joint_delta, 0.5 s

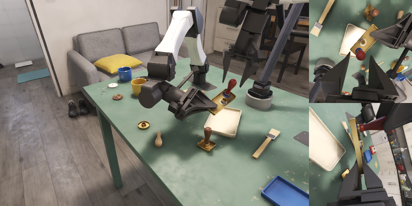R joints 31 37 86 53 20 21, 301 41 113, -47 81 -34, 10 43 90, 8. L joints 65 0 91 77 94 -71, 239 49 184, 15 -15 -98, 68 -70 22, 50. Camera 713 426 450, -40 -76 -51, -87 49 -5

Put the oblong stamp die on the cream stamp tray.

R506497521502459383495 L482520466519397523499
